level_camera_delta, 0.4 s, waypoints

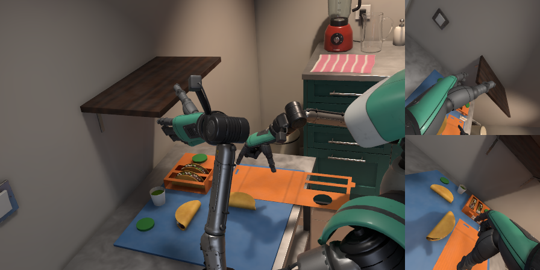R 88 699 1108, -11 99 5, -92 -12 37, 72, tips 15 -12 123, 15 105 124, 6 44 74, -10 40 66, -21 39 60. L -67 377 873, 14 6 99, 92 -39 -11, 66, tips 79 -52 105, 25 -133 108, 4 -133 118, -15 -125 114, -31 -108 100. Base. Camera 827, -5 46 89, 99 12 0

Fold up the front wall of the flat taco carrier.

R500500500500500500501t500500500i500500501m500500501r500500500l500500500 L500500500500500500464t478449470i502490489m500479484r497481484l492486486 B500500500
